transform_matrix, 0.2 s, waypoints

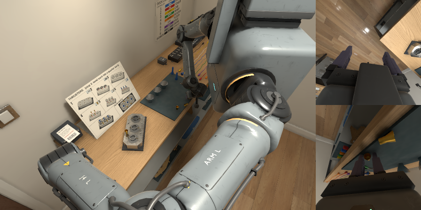R 86 -401 27, 18 -53 -83, 95 32 0, 26. L 481 374 269, 0 0 -100, 0 -100 0, 94. Base. Camera 249 529 951, 5 -67 -74, -100 -7 0
right matrix: -0.268 0.947 0.179 0.086 0.787 0.322 -0.527 -0.401 -0.556 -0.001 -0.831 0.027; gripper: 0.026
left matrix: 1.000 0.000 0.000 0.481 0.000 -1.000 0.000 0.374 0.000 0.000 -1.000 0.269; gripper: 0.094
base: 0.000 0.000 0.000

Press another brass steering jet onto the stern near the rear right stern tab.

right matrix: -0.269 0.947 0.176 0.086 0.787 0.321 -0.527 -0.401 -0.555 -0.003 -0.832 0.027; gripper: 0.000
left matrix: 1.000 0.000 0.000 0.480 0.000 -1.000 -0.001 0.375 0.000 0.001 -1.000 0.269
